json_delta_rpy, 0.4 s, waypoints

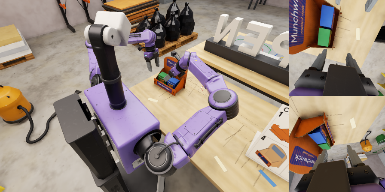R 472 166 174, -10 55 -83, -99 -17 0, 64. L 460 315 171, 4 -20 -98, -98 -18 0, 64. Base. Camera -74 -403 790, 37 60 -71, 82 -57 -5

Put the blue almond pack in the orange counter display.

{"done": true}
